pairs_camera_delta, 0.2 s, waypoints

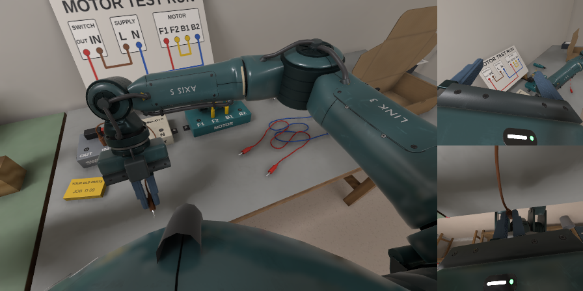R -141 112 384, 10 90 43, 91 -27 33, 11. L -302 -162 126, 36 -65 67, 83 55 9, 110. Base. Head -9 49. Camera 447, 0 -66 -75

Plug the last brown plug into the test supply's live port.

R: position x=-11 y=-21 z=-13 rotation rx=+7.5 ry=-5.8 rz=+1.7 grip=-11 | L: position x=+0 y=+0 z=+0 | base forward=+0 left=+0 turn_left=+0.0
